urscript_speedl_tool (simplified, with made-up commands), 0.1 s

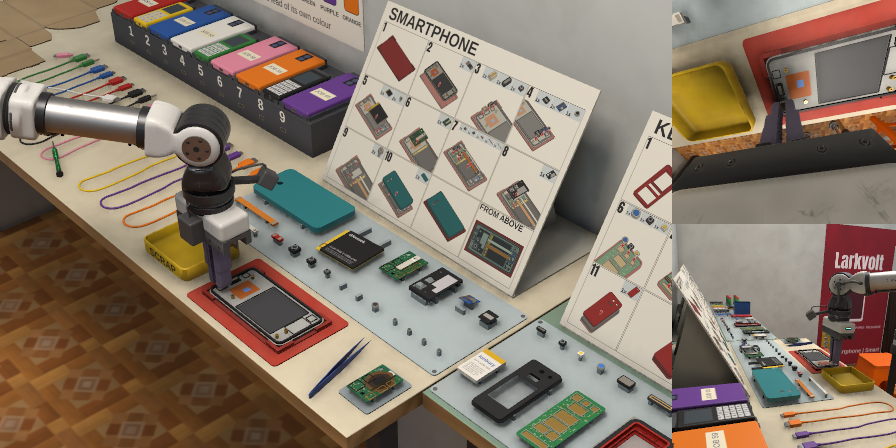R -205 921 1251, 0 100 1, 64 0 -77, 7. Camera 949, -3 56 83, 100 5 0

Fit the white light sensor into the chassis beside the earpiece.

speedl(in_tool([0.001, 0.000, 0.040, 0.00, 0.00, 0.00]), a=5)
rq_move(255)
